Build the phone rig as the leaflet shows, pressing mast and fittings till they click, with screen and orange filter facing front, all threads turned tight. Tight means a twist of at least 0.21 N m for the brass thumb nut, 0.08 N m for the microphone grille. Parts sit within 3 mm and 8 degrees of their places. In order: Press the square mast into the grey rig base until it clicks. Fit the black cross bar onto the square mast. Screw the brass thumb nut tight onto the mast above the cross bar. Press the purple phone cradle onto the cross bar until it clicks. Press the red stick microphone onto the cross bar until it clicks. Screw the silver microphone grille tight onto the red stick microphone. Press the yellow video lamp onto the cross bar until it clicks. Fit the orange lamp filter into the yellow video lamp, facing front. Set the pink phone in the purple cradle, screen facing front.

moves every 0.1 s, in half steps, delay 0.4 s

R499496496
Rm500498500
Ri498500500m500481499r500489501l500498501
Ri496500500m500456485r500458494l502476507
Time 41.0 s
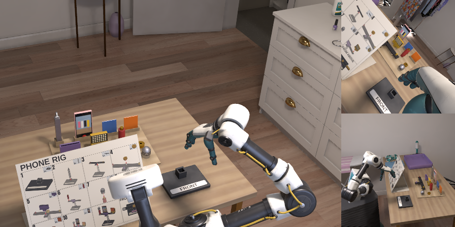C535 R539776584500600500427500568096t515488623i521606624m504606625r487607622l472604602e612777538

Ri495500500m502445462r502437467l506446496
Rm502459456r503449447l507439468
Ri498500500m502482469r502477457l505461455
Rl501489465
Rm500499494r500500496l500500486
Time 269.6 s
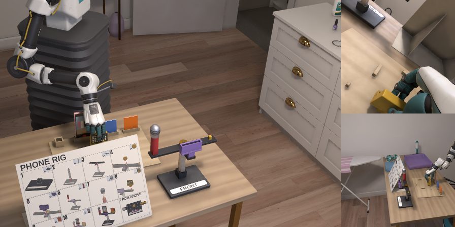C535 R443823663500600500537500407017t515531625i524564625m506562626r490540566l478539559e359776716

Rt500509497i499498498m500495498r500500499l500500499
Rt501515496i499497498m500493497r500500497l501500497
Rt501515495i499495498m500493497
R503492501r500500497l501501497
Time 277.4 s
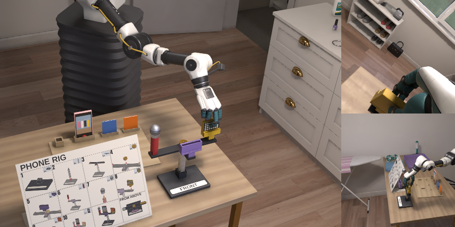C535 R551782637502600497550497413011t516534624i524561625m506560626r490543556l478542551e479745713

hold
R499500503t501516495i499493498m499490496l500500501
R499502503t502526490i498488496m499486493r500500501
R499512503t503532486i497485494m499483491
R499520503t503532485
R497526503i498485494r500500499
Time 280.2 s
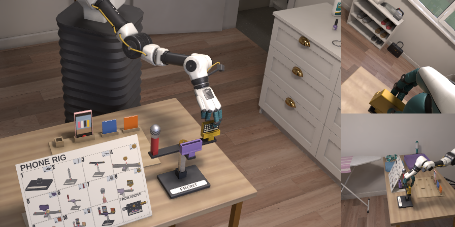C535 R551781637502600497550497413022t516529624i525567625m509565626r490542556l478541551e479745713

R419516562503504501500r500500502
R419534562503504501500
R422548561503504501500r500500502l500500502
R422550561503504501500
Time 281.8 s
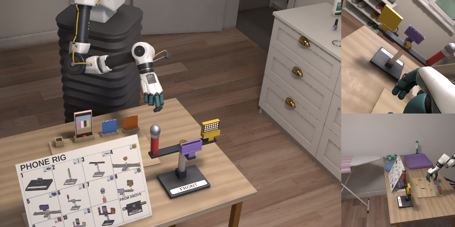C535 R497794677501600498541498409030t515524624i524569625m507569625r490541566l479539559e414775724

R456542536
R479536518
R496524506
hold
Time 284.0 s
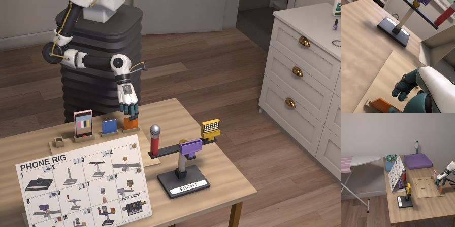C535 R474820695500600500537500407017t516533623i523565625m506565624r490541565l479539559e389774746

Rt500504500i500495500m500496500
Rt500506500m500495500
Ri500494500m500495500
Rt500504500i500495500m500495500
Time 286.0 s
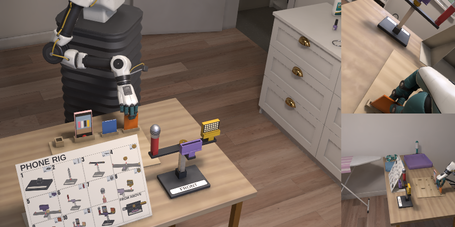C535 R474818694500600500537500407000t515539624i524552626m506553625r490541562l479539556e389774745

R566446443501498502500r499501498l500501498
R566446443
R564446444
R563448445500500500500r500501499l500501499
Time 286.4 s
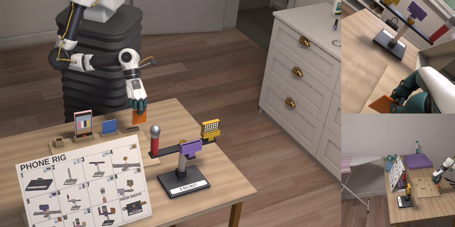C535 R485805684500600501538501407000t515539624i524552625m506553625r491540559l479540553e400774730

R564446444500498500500
R564446444500498500500
R563446445501498502500
R564446444
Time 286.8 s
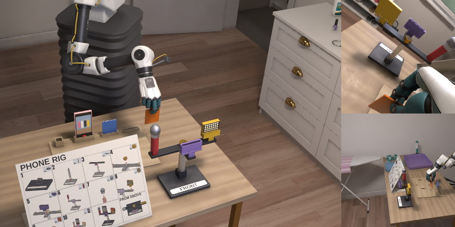C535 R498794672499600501539502408000t515539624i524552625m506553625r490541557l478541551e417773719

R563448446500498500500
R561448447
R556450451
R544460462500500500500
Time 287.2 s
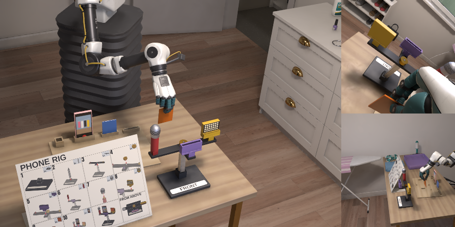C535 R512784659498600503540503408000t515539624i524552625m506553625r490542556l478542551e437768712

R529470474
R513482489
hold
R499496503
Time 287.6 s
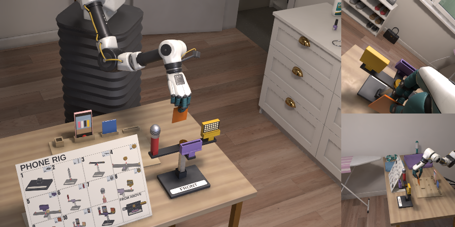C535 R525774648497600503541504409000t515539624i524552625m506553625r490542556l478542551e456759709

hold
B501501500
B506506500
B514513499
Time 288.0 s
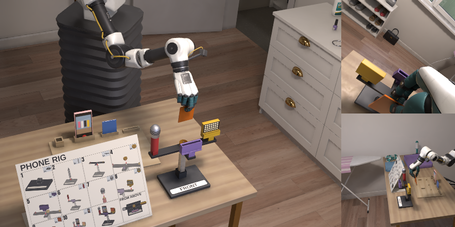C535 R529770644497600504541505409000t515539624i524552625m506553625r490542556l478542551e462755708

B518517499
B515515499
hold
hold
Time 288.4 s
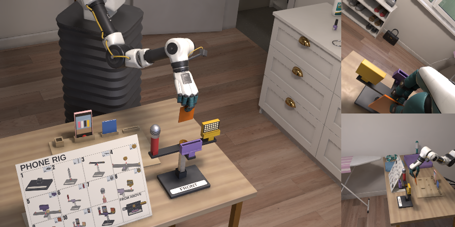C535 R530770644498600504541504409000t515539624i524552625m506553625r490542556l478542551e463755709

hold
hold
hold
hold
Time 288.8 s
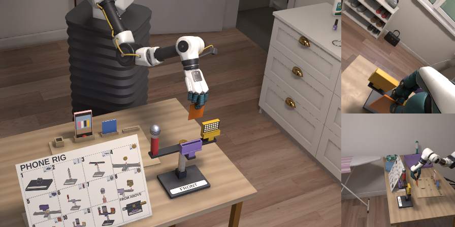C535 R540770649497600503541504409000t515539624i524552625m506553625r490542556l478542551e470755713

hold
hold
hold
hold
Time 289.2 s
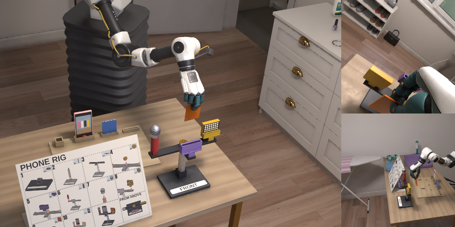C535 R535770647498600504540504409000t515539624i524552625m506553625r490542556l478542551e470755712

R502472499
R511450494
R530436476497502497500
R545440455494502496500
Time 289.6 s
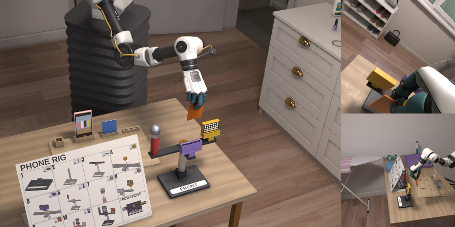C535 R537770648497600504541504409000t515539624i524552625m506553625r490542556l478542551e470755712

R555454443494502496500
R560472439494502496500
R548510452
R530552472497502497500
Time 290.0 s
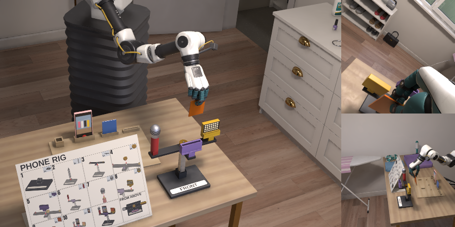C535 R540762645498600503540503408000t515539624i524552625m506553625r490542556l478542551e475750711

R513566489497500497500
R501554497497500497500
R497532503
hold
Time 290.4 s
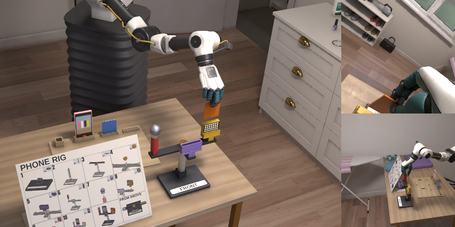C535 R552758632500600500539500408000t515539624i524552625m506553625r490542556l478542551e488733710

hold
hold
hold
hold
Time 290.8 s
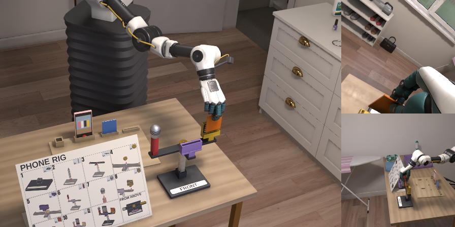C535 R554770630502600499539499408000t515539624i524552625m506553625r490542556l478542551e488735711

hold
R493496505
R493494505
hold
R497494503
Ri499494498m499493496r500501499
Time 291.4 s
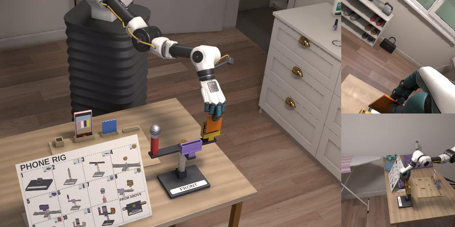C535 R554770631502600499539498408000t515539624i524552625m506553625r490542556l478542551e488735711

hold
R498498507
R498500511
R497502514
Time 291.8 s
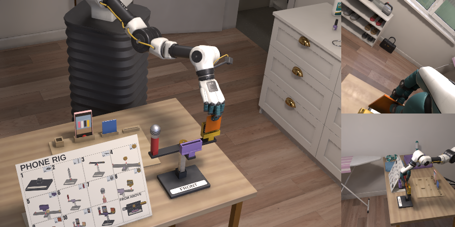C535 R553770631502600499538498408000t515539624i524552625m506553625r490542556l478542551e487736711

R497502514503500501500
R498502511
R499502509
R498506505
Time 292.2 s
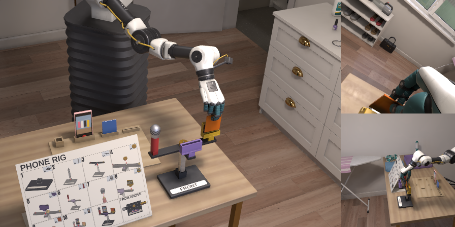C535 R553770632502600499539498408000t515539624i525552626m506553625r490543556l478542551e487737711

R499510503
R497516503
R498520505
R497518503
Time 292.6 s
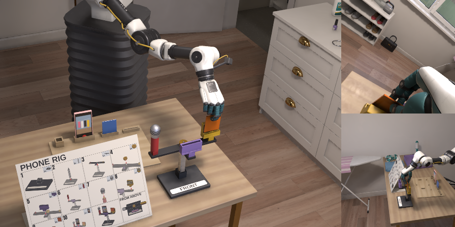C535 R553772633501600500538500408000t515539624i525552626m506553625r490543556l478542551e487739712

Rt501512496m500494498
hold
hold
hold
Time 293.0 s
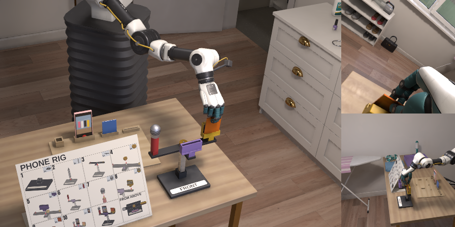C535 R554774633502600500539499408000t516540624i525552626m506553624r490543556l478542551e486739712

hold
R498494507
R500494506
R500494504
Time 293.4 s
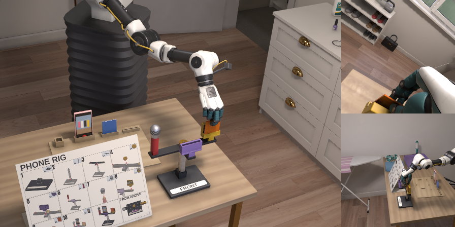C535 R553777633501600500538500408000t515539624i525552626m506553625r490543556l478542551e486740712

hold
hold
Rt500507498i498496499m500496498
Rt500501500i500499500m500499500
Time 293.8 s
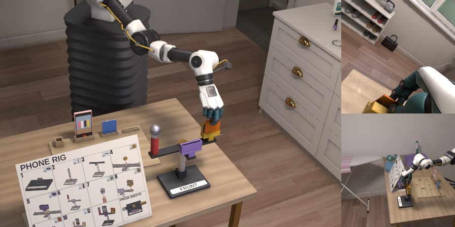C535 R553776633501600500539499408000t515539624i525552626m506553625r490543556l478542551e486740713

Rt500498500i500502500m500502500
Rt500497500i501505500m500504500
Rt500493500i501512501m500509500r500499502l500499501
Rt500486500i500517500m500515500
Rt500489500i499512499m500512500r500500505l500499504
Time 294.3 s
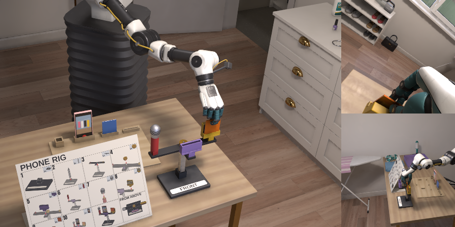C535 R553776633502600500539499408000t515538625i524553626m506554626r490543556l478542551e486740713

Rr500499504l500499503
Rr500499507l501499506
hold
Rr500499504l501499504
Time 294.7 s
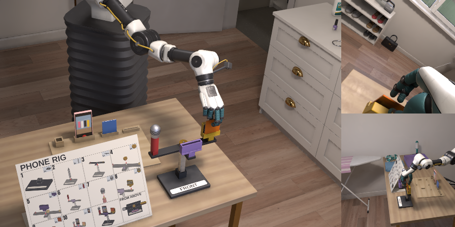C535 R553776633501600500539500408023t515528625i525567626m506566626r490542557l478541552e486740713

Ri500499500l500500502
hold
Rl500500501
R498486505
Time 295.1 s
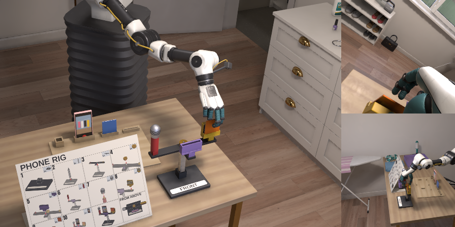C535 R553776633501600500538500408031t515524624i524570625m506570626r490541565l479540558e486740713

R496464506
R488442513500496500500
R473430531500492500500
R456438548500488500500
R442466562500482500500
R435494571501478502500
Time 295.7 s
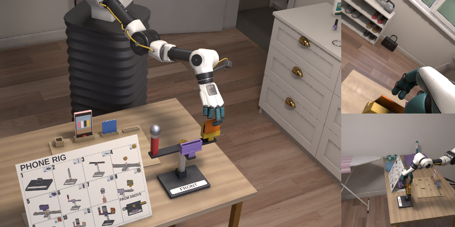C535 R553774634501600500538500408030t515524624i524569625m506570626r490540566l479539560e486740712

R433508577501478502500
R439510570501480502500
R451510557501484502500
R468506540503488501500
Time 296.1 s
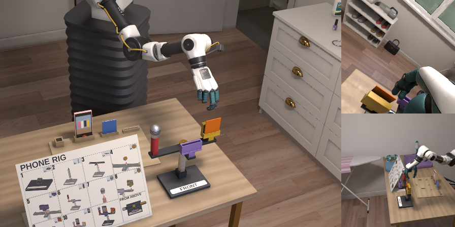C535 R545762642502600499546499411030t515524624i524569625m506570626r490540566l479539560e477749711

R484502521
hold
hold
hold
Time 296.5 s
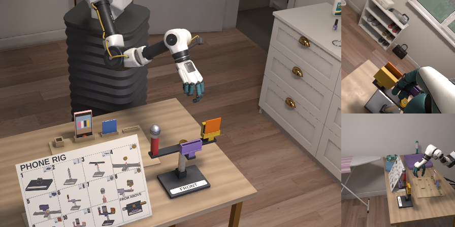C535 R533765656501600499558498419030t515524624i524569625m506570626r490540566l479539560e459759710

hold
hold
R498498501
hold
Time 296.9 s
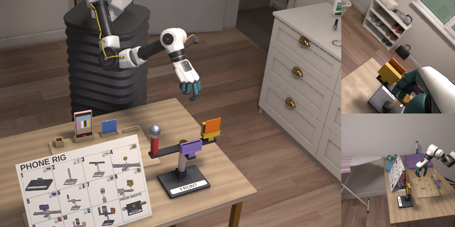C535 R531766658501600500560500420030t515524624i524569625m506570626r490540566l479539560e455760709

hold
hold
B500500499
B498500491
B496500478
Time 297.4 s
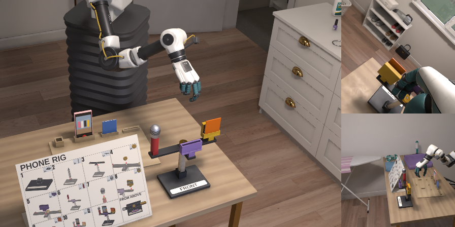C535 R531766658501600500560500420030t515524624i524569625m506570626r490540566l479539560e455760709

B493500464
B490500450
B487500439
B486500432
B485500428
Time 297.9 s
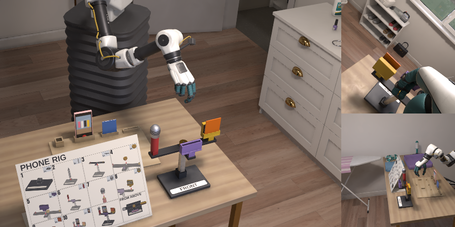C535 R524766655501600500557500418030t515524624i524569625m506570626r490540566l479539560e451760709

B485500426
B486500427
B487500433
B488500442
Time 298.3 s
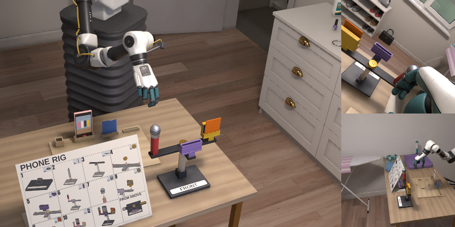C535 R488766645501600500541500409030t515524624i524569625m506570626r490540566l479539560e429760711

B490500453
B493500466
B496500480
hold
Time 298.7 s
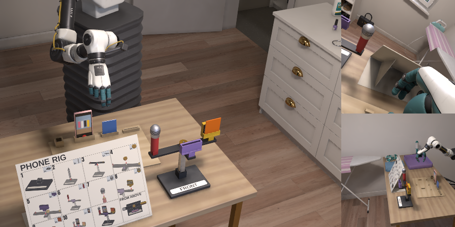C535 R448766642501600500521500402030t515524624i524569625m506570626r490540566l479539560e404760719

hold
hold
hold
hold
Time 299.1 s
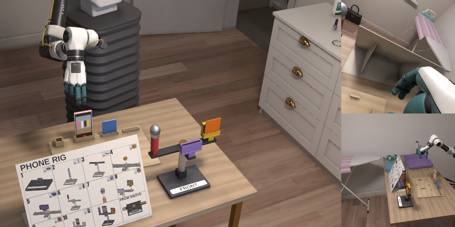C535 R431765644501600500512500401030t515524624i524569625m506570626r490540566l479539560e392760725

hold
R496510523500496500500
R495528543500490500500
R490546564500486500500
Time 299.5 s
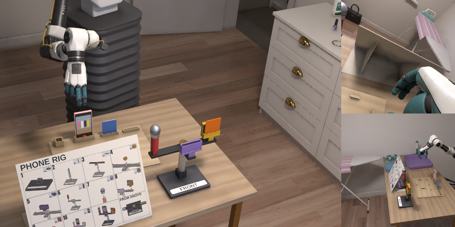C535 R432766643501600500512500401030t515524624i524569625m506570626r490540566l479539560e392760725

R486556578500484500500
R484564589500480500500
R484564589500480500500
R487562584500480500500
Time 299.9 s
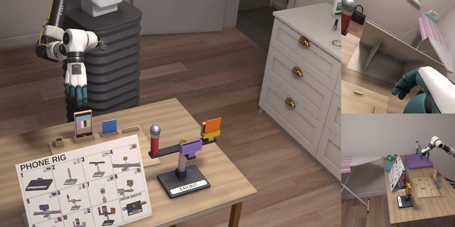C535 R431770648501600500517500401030t515524624i524569625m506570626r490540566l479539560e387762728

R490560576501482502500
R496552551503488501500
R501540525
R501524508
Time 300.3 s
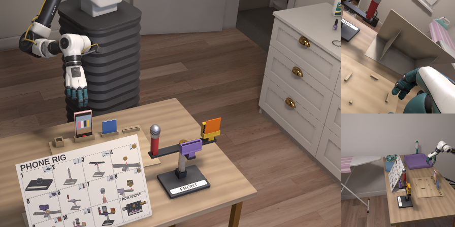C535 R427784666500600499530499405030t515524624i524569625m506570626r490540566l479539560e367764741

R501508502500500500500
R502498499
hold
hold
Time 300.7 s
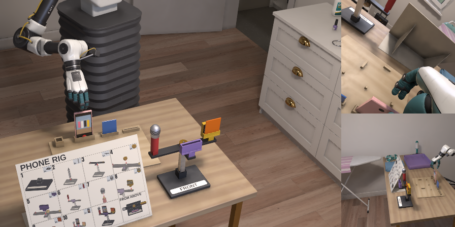C535 R426794676500600500537500407030t515524624i524569625m506570626r490540566l479539560e359765751

hold
R504498500
R506498498
R504498499
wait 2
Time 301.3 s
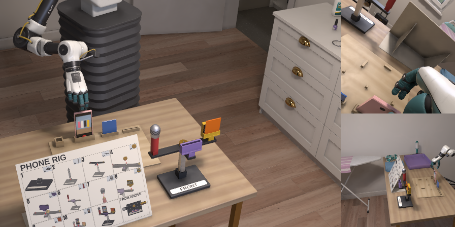C535 R426795675500600500537500407030t515524624i524569625m506570626r490540566l479539560e359765751

R515494516
R527492533
R543488552500498500500
R554486563
